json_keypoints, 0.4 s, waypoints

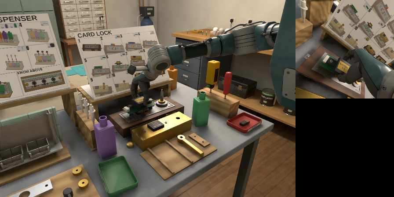R 606 116 909, 0 0 -100, 100 8 0, 53, tips 15 13 125, 24 81 125, 6 81 125, -10 43 56, -22 42 51. Camera -84 472 1288, 78 -44 -44, -50 -87 -1
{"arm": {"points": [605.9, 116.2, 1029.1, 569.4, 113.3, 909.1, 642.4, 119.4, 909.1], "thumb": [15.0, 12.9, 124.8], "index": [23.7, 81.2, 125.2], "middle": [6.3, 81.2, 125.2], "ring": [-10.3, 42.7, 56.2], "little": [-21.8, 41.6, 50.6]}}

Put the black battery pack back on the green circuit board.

{"arm": {"points": [605.5, 116.6, 1026.9, 576.4, 114.4, 906.9, 634.6, 119.2, 906.9], "thumb": [15.4, 28.1, 123.3], "index": [22.7, 74.5, 124.5], "middle": [6.5, 73.7, 123.1], "ring": [-10.4, 43.0, 56.1], "little": [-21.0, 40.9, 51.0]}}
